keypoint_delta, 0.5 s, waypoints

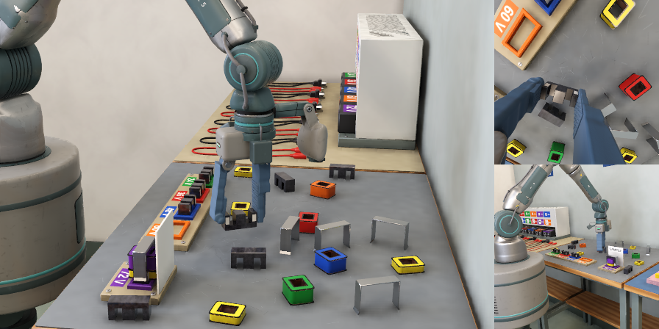R 14 423 1094, 1 100 -1, 95 -1 31, 54. Camera 481, 0 29 96, 100 0 0

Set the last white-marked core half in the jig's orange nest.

R425481532538500484457501519
